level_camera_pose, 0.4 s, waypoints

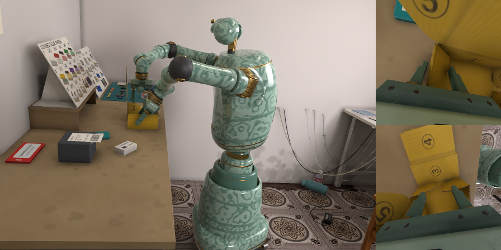R -211 449 1590, 0 100 -1, 98 0 18, 64. L -196 486 1390, -57 82 -4, -17 -8 98, 52. Base. Camera 528, 3 33 94, 100 -9 0
R447612648500600499598500518064 L451621597443582496483492598052 B500500500

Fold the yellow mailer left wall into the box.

R447615648501600500598499518066 L450623596442581489482500598052
